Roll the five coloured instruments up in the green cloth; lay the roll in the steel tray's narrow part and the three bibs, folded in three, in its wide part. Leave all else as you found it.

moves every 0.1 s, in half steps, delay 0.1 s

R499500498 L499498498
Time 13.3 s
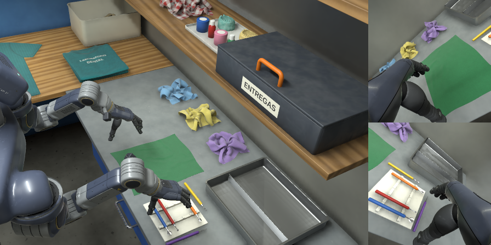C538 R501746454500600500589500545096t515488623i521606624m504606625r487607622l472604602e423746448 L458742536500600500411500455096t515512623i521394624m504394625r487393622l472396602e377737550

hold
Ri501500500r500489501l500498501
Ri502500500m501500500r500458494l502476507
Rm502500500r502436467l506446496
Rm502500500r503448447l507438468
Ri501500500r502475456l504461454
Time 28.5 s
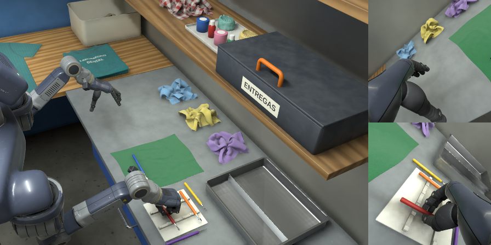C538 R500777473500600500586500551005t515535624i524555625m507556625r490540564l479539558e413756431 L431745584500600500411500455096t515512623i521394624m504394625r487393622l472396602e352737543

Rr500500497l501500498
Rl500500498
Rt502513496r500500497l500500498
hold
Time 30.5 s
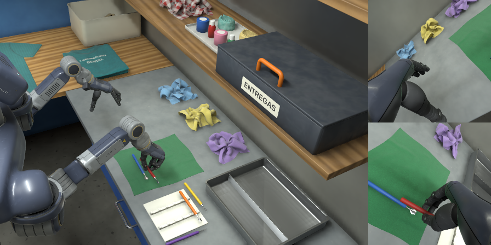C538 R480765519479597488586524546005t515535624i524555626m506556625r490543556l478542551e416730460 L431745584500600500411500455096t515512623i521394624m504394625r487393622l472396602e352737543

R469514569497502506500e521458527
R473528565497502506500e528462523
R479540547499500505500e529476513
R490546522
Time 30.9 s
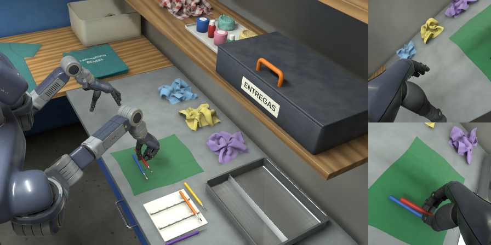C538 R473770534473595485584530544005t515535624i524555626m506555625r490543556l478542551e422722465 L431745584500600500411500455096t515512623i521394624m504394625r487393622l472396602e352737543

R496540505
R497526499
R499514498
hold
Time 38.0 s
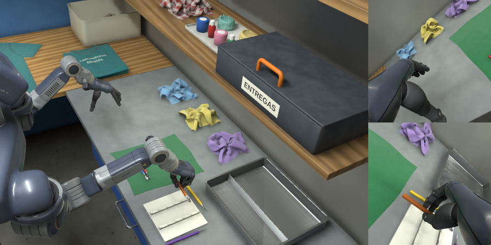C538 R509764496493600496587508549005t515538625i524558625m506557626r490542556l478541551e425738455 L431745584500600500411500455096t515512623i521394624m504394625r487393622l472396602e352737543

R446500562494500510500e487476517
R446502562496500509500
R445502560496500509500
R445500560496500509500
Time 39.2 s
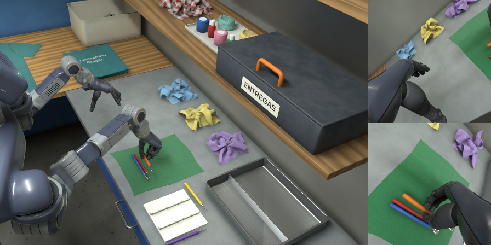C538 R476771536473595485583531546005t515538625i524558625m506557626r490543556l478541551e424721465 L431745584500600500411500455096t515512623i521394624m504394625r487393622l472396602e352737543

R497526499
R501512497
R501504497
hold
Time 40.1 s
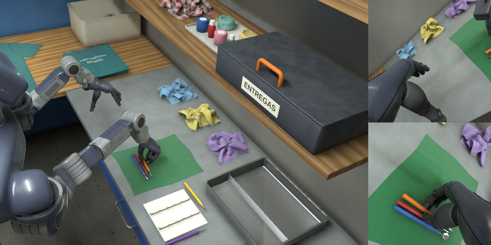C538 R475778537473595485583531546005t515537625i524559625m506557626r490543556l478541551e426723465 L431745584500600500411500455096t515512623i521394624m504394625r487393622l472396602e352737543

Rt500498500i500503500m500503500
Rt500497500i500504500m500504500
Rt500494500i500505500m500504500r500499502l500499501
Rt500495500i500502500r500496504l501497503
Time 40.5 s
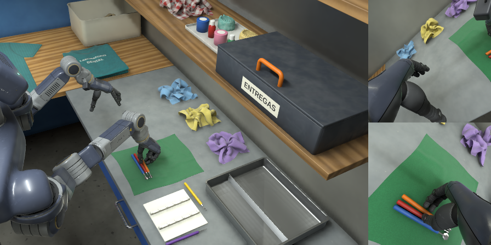C538 R475778537473595485583531546012t515534625i524562625m506561626r490543556l478541551e426723465 L431745584500600500411500455096t515512623i521394624m504394625r487393622l472396602e352737543

Rr500499505l500498505
Ri500499500m500500499r500499503l500499503
Ri500499500r500501505l500500502
Rl500501503
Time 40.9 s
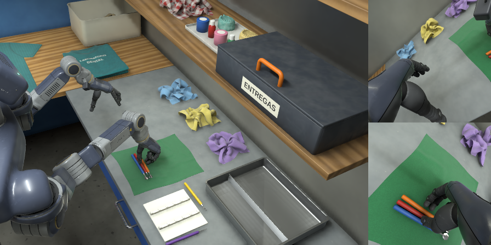C538 R475778537473595485583531546017t515530625i524563625m506563625r490541561l478539555e426723465 L431745584500600500411500455096t515512623i521394624m504394625r487393622l472396602e352737543

hold
Rr500500502l500501503
hold
Rr500499501l501500501
R498488497r500499501
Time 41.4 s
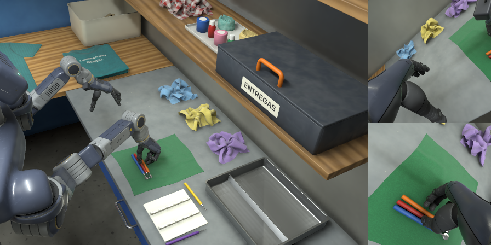C538 R475778537473595485583531546017t515530625i524563625m506563625r490541565l478540559e426723465 L431745584500600500411500455096t515512623i521394624m504394625r487393622l472396602e352737543

R498468497l501499500
R508452490501500497500
R524442479501500495500l500499500
R541448467505500492500
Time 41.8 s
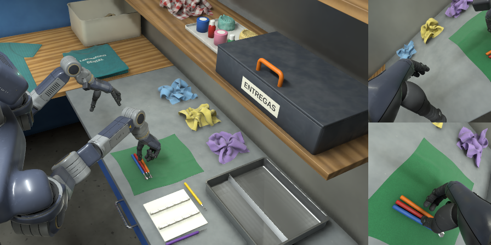C538 R477770536474595486583530546017t515530625i524563625m506563625r490540566l479539559e425722465 L431745584500600500411500455096t515512623i521394624m504394625r487393622l472396602e352737543

R555468456506500490500
R563486449507498489500e498522489
R566494447507498489500e500524488
R564498448506500487500e506526487
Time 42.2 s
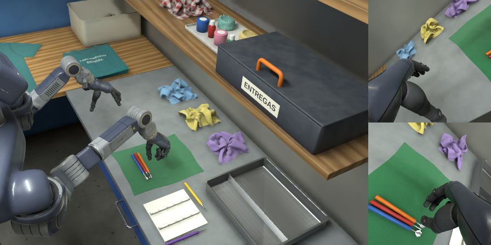C538 R489764527482598490585521548017t515530625i524563625m506563625r490540566l479539559e424727463 L431745584500600500411500455096t515512623i521394624m504394625r487393622l472396602e352737543

R564498448506500487500e510526485
R564498448508498486500e514524485
R566498447508498486500e516522484
R566498447508500486500e518520487
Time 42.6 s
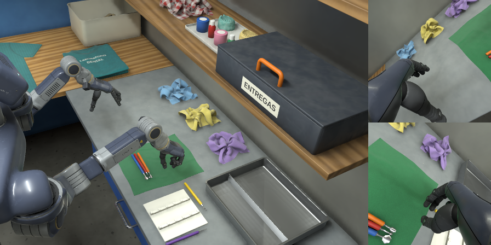C538 R503764517490599495586511550017t515530625i524563625m506563625r490540566l479539559e426731460 L431744584500600500411500455096t515512623i521394624m504394625r487393622l472396602e352737543

R564500448508500486500
R559512451507498489500
R553532457507498489500
R539548468504500491500
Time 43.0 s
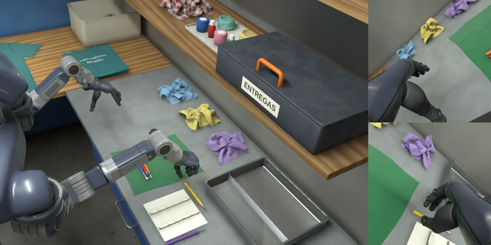C538 R517765506500600501586500551017t515530625i524563625m506563625r490540566l479539559e430736457 L431745584500600500411500455096t515512623i521394624m504394625r487393622l472396602e352737543

R518552483
R503544494502500499500
R499530498
R499516498
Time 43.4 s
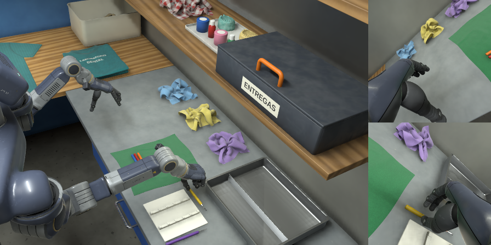C538 R523777502504600503586495551017t515530625i524563625m506563625r490540566l479539559e431742452 L431745584500600500411500455096t515512623i521394624m504394625r487393622l472396602e352737543

hold
hold
hold
R499500498
R499502498
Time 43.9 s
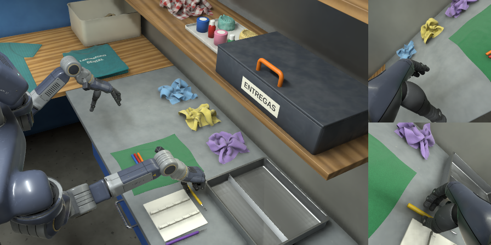C538 R523778502504600503586495551017t515530625i524563625m506563625r490540566l479539559e431742451 L431745584500600500411500455096t515512623i521394624m504394625r487393622l472396602e352737543

R499506498498500501500
R501506497
R501504497
R499506498t499501499
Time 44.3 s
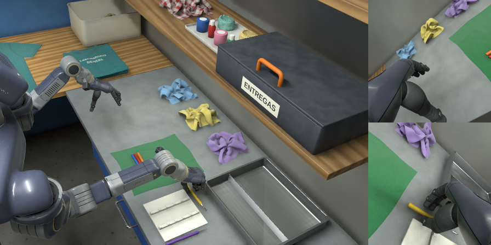C538 R523779502504600502586496551017t516530625i524563625m506563625r490540566l479539559e432742451 L431744584500600500411500455096t515512623i521394624m504394625r487393622l472396602e352737543

R499506498499500503500
hold
R501500497500500500500
Rt500501500
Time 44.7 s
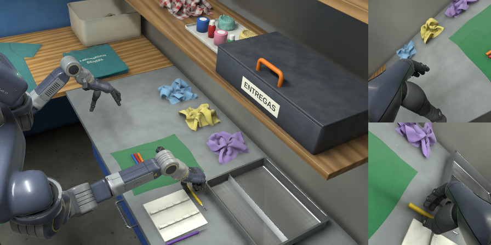C538 R523779502503600502586497551017t515530624i524563625m506563625r490540566l479539559e432742452 L431745584500600500411500455096t515512623i521394624m504394625r487393622l472396602e352737543

hold
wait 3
Ri500498500m501499500
Rt500504500i500495500m501496500
Ri500495500
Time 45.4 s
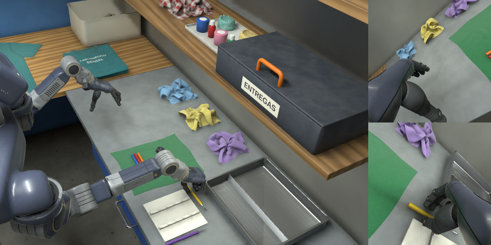C538 R523779502503600502586497551016t515531624i524562625m506562625r490540566l479539559e432742452 L431744584500600500411500455096t515512623i521394624m504394625r487393622l472396602e352737543

Ri500495500m500495500
Rt500505500i500495500m500495500
Rt500505500i500495500m500495500
Rt500506500i500494500m500495500
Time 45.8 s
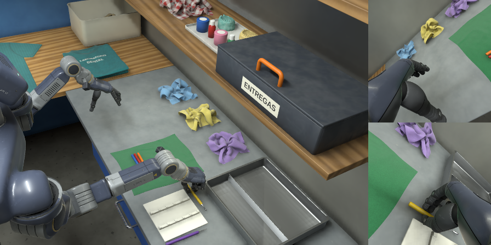C538 R523779502503600502586497551008t515533625i524556626m507556625r490540566l479539559e432742452 L431744584500600500411500455096t515512623i521394624m504394625r487393622l472396602e352737543

Rt500502499i500499499m500495500
Rt501507498i499497499m499499499
Rt501510497i499497498m499498498r500500498l500501498
Rt501512497i499495499r500500497
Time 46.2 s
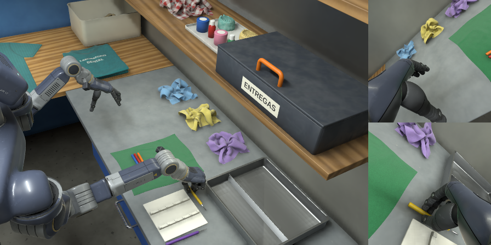C538 R523779502503600502586497551005t515533625i524554626m506554625r490540566l479539559e432742452 L431745584500600500411500455096t515512623i521394624m504394625r487393622l472396602e352737543

R498500497t501510497i499495498m500497498l501500497
Rt500508498r500500497l501500498
hold
hold
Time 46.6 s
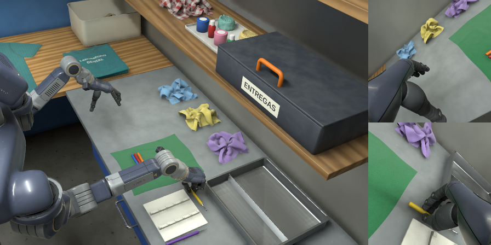C538 R523779502503600502586497551003t515536625i524554626m506554625r490540562l479540556e432742452 L431745584500600500411500455096t515512623i521394624m504394625r487393622l472396602e352737543

R499502498m500497499r500501499l500501499
R499504498
R498506497
R498508497499500503500
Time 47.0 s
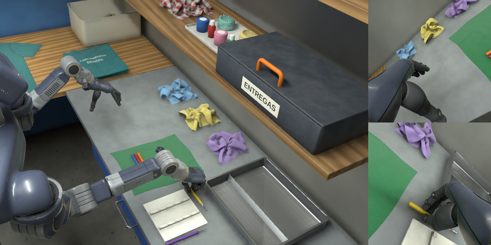C538 R523779502503600502586496551003t515535625i524554626m507554625r490541561l479540555e432742452 L431744584500600500411500455096t515512623i521394624m504394625r487393622l472396602e352737543

hold
hold
R498504497
R498498497
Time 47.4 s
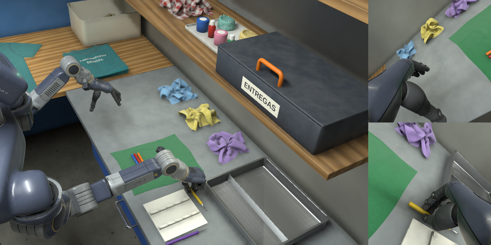C538 R523779502502600502586497551003t515535625i524554626m507554625r490541561l479541555e432742452 L431744584500600500411500455096t515512623i521394624m504394625r487393622l472396602e352737543

R498492497
R496484498
R496480500
R496480500500500500500t501505499
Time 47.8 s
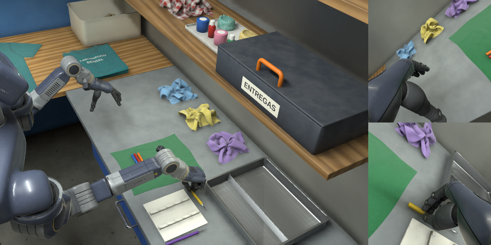C538 R523778502502600501586498551000t515540624i523551624m506552624r490541561l479541555e432741452 L431745584500600500411500455096t515512623i521394624m504394625r487393622l472396602e352737543

R496482500t501505498i499498499m500498499r500501499
R494484501498500501500t501506498i499497499r499501498l500500499
R496490500t501507497i499496499m499497499l500500498
Rt501508497m499497499r500501498
